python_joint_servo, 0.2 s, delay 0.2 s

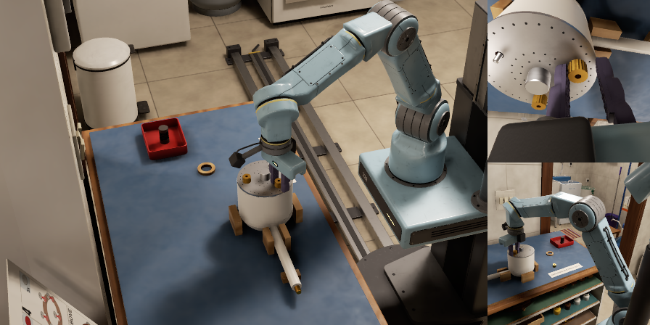R joints -38 26 -15 83 -18 86 155, 527 245 1035, 0 0 -100, -37 93 0, 26. Torso joints 427. Camera 911 1550 2172, -18 -76 -62, -97 26 -3
arm.servo_j([-0.659, 0.448, -0.262, 1.444, -0.321, 1.502, 2.712])
arm.gripper.move(0.026)
torso.move(0.427)

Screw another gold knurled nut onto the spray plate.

arm.servo_j([-0.550, 0.459, -0.108, 1.411, -0.390, 1.510, 2.046])
